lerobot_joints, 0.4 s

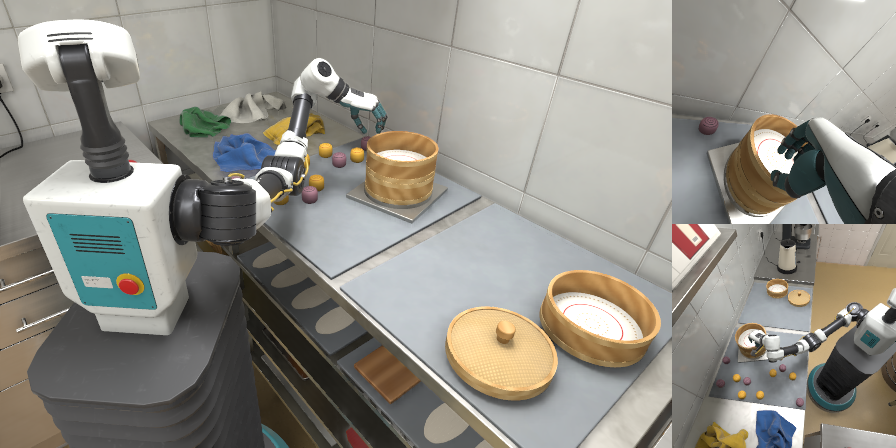R joints 69 7 53 -49 -99 62, 618 -435 221, 8 -26 -96, 8 -96 27, 24, tips 15 27 124, 21 67 126, 4 66 125, -13 66 122, -27 69 109. Torso joints 378. Base. Camera -638 -423 759, 81 6 -58, 8 -100 1
{"j1.pos": 68.6, "j2.pos": 7.0, "j3.pos": 53.3, "j4.pos": -48.7, "j5.pos": -99.0, "j6.pos": 61.8, "grip.pos": 25, "thumb_x.pos": 15.3, "thumb_y.pos": 27.1, "thumb_z.pos": 124.3, "index_x.pos": 20.7, "index_y.pos": 66.8, "index_z.pos": 125.5, "middle_x.pos": 4.2, "middle_y.pos": 66.3, "middle_z.pos": 125.3, "ring_x.pos": -12.8, "ring_y.pos": 66.4, "ring_z.pos": 121.6, "little_x.pos": -27.3, "little_y.pos": 68.8, "little_z.pos": 109.4, "t1.pos": 378.1, "forward.pos": 0.0, "left.pos": 0.0, "turn_left.pos": 0.0}

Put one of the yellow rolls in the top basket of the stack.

{"j1.pos": 69.5, "j2.pos": 6.9, "j3.pos": 53.0, "j4.pos": -48.9, "j5.pos": -99.3, "j6.pos": 61.2, "grip.pos": 25, "thumb_x.pos": 15.3, "thumb_y.pos": 26.4, "thumb_z.pos": 124.3, "index_x.pos": 21.0, "index_y.pos": 67.1, "index_z.pos": 125.1, "middle_x.pos": 4.2, "middle_y.pos": 65.7, "middle_z.pos": 124.5, "ring_x.pos": -12.9, "ring_y.pos": 66.4, "ring_z.pos": 121.6, "little_x.pos": -27.5, "little_y.pos": 68.6, "little_z.pos": 109.1, "t1.pos": 378.1, "forward.pos": -0.1, "left.pos": 0.1, "turn_left.pos": 0.0}
